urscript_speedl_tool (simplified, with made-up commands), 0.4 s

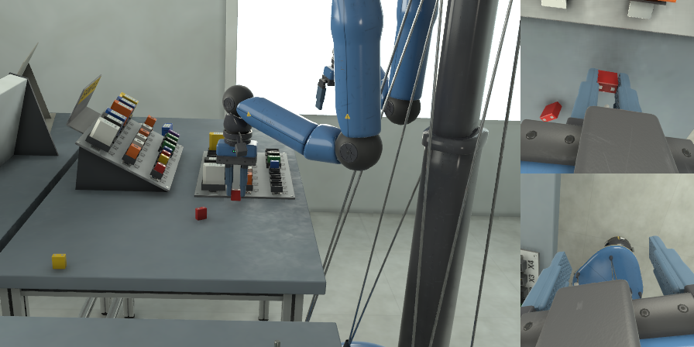R 251 445 1906, -9 98 18, 92 2 39, 94. L -39 550 1395, 0 100 0, 100 0 -5, 23. Base. Camera 588, 1 34 94, 100 -4 0

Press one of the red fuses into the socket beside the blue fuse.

right: speedl(in_tool([0.000, 0.000, 0.000, 0.00, 0.00, 0.00]), a=5)
right: rq_move(0)
left: speedl(in_tool([0.148, 0.166, -0.058, 0.02, 0.01, -0.06]), a=5)
left: rq_move(255)
set_base([0.000, 0.000, 0.000])
